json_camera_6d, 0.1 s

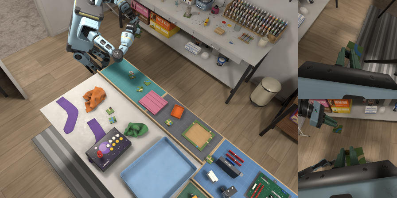R -121 -676 2144, 20 -8 98, 93 33 -16, 15. L -107 -791 2372, 52 73 45, -53 69 -50, 15. Base. Camera 1624, 5 -56 -83
{"right": {"position": [-0.121, -0.676, 2.144], "rotation": [0.312, -0.940, -0.139, 0.929, 0.332, -0.164], "gripper": 0.015}, "left": {"position": [-0.107, -0.791, 2.372], "rotation": [0.677, -0.021, -0.736, -0.526, 0.686, -0.503], "gripper": 0.015}, "base": [0.000, 0.000, 0.000]}

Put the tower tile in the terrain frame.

{"right": {"position": [-0.121, -0.676, 2.145], "rotation": [0.312, -0.940, -0.138, 0.929, 0.332, -0.163], "gripper": 0.000}, "left": {"position": [-0.107, -0.791, 2.372], "rotation": [0.677, -0.022, -0.736, -0.526, 0.686, -0.504], "gripper": 0.000}, "base": [0.034, 0.020, -0.070]}
